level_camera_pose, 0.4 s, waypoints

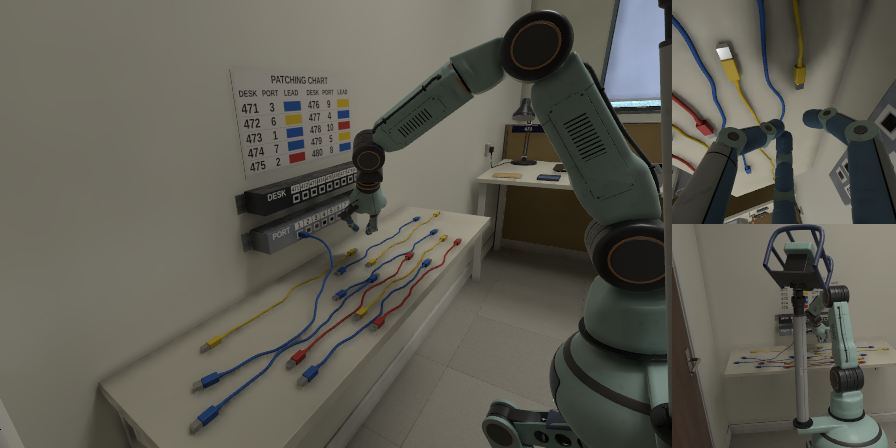R 68 328 884, 0 90 44, -29 -42 86, 15, tips 0 -8 147, 26 15 146, -7 5 147. Base. Camera 413, -2 33 94, 100 6 0
R517582471500590544471458586015t500500500i500500500m500500500 B500500500

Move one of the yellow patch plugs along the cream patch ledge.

R511587472499590544470458586014t500500499m501500500
